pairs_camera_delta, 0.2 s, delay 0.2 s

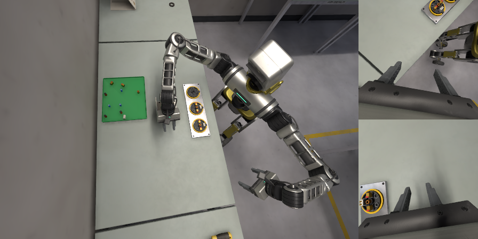R -54 49 900, 1 72 69, -97 16 -16, 39. L 320 269 769, -36 0 93, 77 -57 30, 84. Base. Camera 953, 10 -34 -93

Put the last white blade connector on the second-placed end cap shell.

R: position x=-111 y=-2 z=-12 rotation rx=-6.0 ry=+12.8 rz=+36.9 | L: position x=+0 y=+0 z=+0 | base forward=+0 left=+0 turn_left=+0.0
